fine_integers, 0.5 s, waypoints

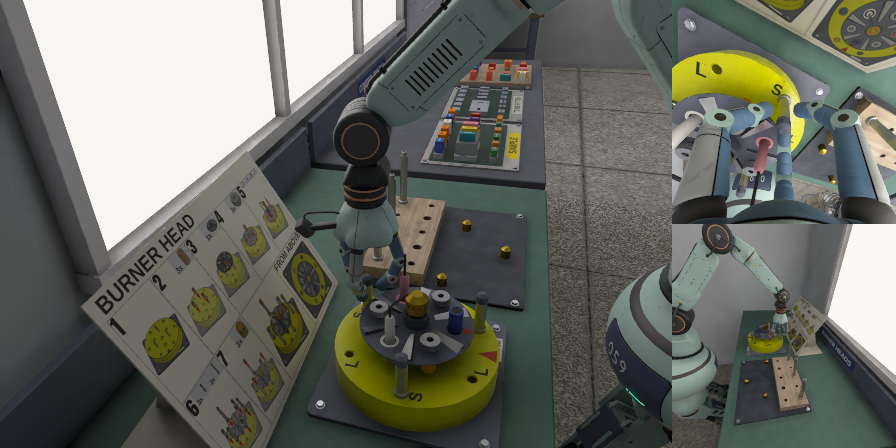R 460 -103 956, 0 1 -100, -45 -89 -1, 28, tips 0 -23 146, 18 11 145, -18 11 145. Base. Camera 542 529 1448, -5 -86 -51, -99 9 -5
46015,-10349,95621,-30473,7327,-19,2772,0,-2281,14579,1842,1062,14540,-1849,1098,14531,0,0,0

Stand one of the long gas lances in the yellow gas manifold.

45880,-10792,98567,-30473,7330,-23,3254,0,-2491,14612,2075,1193,14678,-2093,1226,14691,2,-2,0
